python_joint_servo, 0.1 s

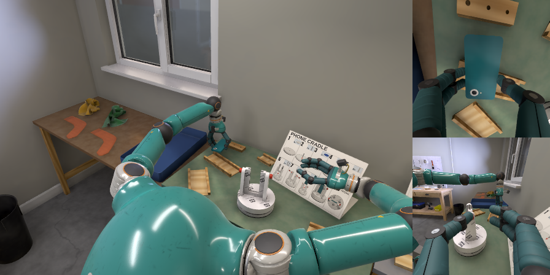R joints 121 80 -112 84 27 71 146, 559 -154 225, -5 100 0, 100 5 9, 29, tips 0 -23 145, 12 23 147, -12 22 146. L joints 105 55 -54 49 -97 92 -70, 697 299 79, 8 -11 -99, 5 -99 11, 51, tips 0 34 145, 12 -33 146, -12 -33 146. Torso joints 328. Base. Camera -294 -351 855, 69 51 -52, 59 -81 -2
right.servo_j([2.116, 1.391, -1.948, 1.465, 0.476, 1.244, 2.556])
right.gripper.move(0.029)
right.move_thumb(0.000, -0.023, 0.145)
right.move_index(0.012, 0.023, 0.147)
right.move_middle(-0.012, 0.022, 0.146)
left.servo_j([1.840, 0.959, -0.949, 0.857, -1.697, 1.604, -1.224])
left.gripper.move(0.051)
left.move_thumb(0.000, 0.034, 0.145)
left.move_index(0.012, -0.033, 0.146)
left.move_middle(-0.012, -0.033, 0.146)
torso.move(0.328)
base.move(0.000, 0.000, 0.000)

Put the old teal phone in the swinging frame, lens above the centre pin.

right.servo_j([2.190, 1.505, -1.901, 1.664, 0.563, 0.907, 2.525])
right.move_middle(-0.012, 0.023, 0.146)
left.servo_j([1.814, 0.959, -0.861, 0.938, -1.627, 1.519, -0.999])
left.gripper.move(0.036)
left.move_thumb(0.000, 0.019, 0.142)
left.move_index(0.012, -0.021, 0.144)
left.move_middle(-0.012, -0.021, 0.144)
